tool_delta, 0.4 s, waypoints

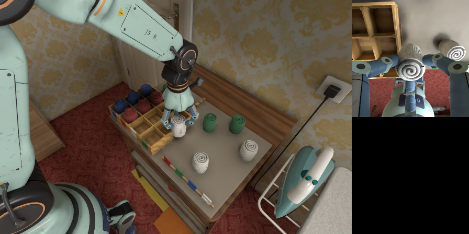R 1 509 411, 1 100 0, 21 0 -98, 47, tips 0 -31 146, 27 16 146, -28 16 146. Base. Camera 684, -1 77 64, 100 1 0

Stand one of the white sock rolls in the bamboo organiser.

R493415480500500500485t500514495i482490493m518490493 B500500500
